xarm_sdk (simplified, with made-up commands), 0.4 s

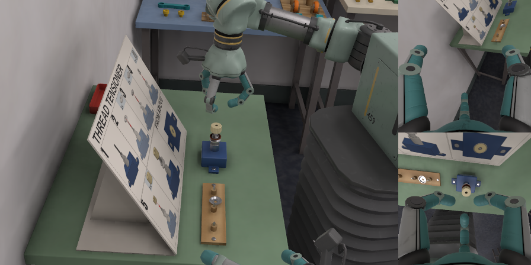R 438 -124 155, 5 1 -100, -58 -82 -4, 38, tips 0 -27 132, 24 13 132, -23 13 132. L 514 415 207, 45 -77 -44, -85 -52 4, 142, tips 0 82 147, 71 -41 147, -71 -41 147. Base. Camera 679 816 742, -17 -81 -56, -98 17 5
right.set_servo_cartesian([437.7, -124.1, 154.6, -178.0, -1.8, -35.4])
right.set_gripper_position(228)
right.move_thumb(0.0, -27.3, 132.4)
right.move_index(23.6, 13.2, 132.2)
right.move_middle(-23.4, 13.2, 132.1)
left.set_servo_cartesian([513.9, 414.7, 207.0, 174.8, -63.5, -53.7])
left.set_gripper_position(850)
left.move_thumb(0.0, 82.0, 146.6)
left.move_index(71.1, -41.1, 146.5)
left.move_middle(-71.1, -41.0, 146.5)
base.move(0.0, 0.0, 0.0)

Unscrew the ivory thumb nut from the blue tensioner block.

right.set_servo_cartesian([437.7, -123.9, 146.4, -179.8, 0.0, -38.4])
right.set_gripper_position(231)
right.move_thumb(0.0, -27.5, 132.5)
right.move_index(23.9, 13.3, 132.3)
right.move_middle(-23.7, 13.2, 132.3)
left.set_servo_cartesian([513.8, 414.6, 207.1, 175.0, -63.5, -53.9])
base.move(-0.1, 0.0, 0.0)
